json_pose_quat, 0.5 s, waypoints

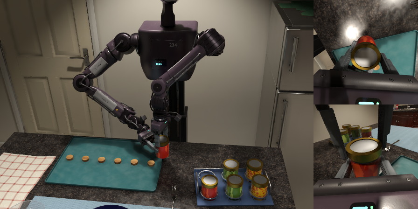R 401 0 103, 63 75 -21, 77 -64 0, 63. L 401 0 144, -1 0 -100, 94 -34 -1, 69. Base. Camera 1720 225 1101, -85 -16 -49, -16 99 -4
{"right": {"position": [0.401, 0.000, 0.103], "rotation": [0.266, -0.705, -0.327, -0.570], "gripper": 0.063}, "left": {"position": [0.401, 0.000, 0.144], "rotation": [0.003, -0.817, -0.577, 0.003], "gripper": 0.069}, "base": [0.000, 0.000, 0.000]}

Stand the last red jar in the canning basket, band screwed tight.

{"right": {"position": [0.401, 0.000, 0.104], "rotation": [0.268, -0.704, -0.326, -0.571], "gripper": 0.050}, "left": {"position": [0.401, -0.001, 0.143], "rotation": [0.001, -0.987, -0.161, 0.000], "gripper": 0.056}}
